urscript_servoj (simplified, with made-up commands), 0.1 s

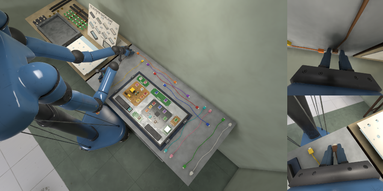R joints -27 5 90 41 -110 53, 311 55 84, -52 43 -74, 37 89 25, 17. L joints -11 28 43 -14 -27 19, 722 120 18, 71 -2 -70, 3 100 0, 28. Torso joints 749. Base. Camera 172 -675 1155, 24 31 -92, 70 -71 -6
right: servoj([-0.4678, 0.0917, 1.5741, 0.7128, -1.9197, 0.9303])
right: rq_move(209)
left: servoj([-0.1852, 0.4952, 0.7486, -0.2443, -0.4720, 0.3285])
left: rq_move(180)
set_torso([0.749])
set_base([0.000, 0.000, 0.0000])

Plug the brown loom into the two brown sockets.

right: servoj([-0.4672, 0.0933, 1.5723, 0.7132, -1.9204, 0.9301])
right: rq_move(255)
left: servoj([-0.1855, 0.4991, 0.7366, -0.2458, -0.4684, 0.3321])
set_base([0.000, 0.000, -0.0003])
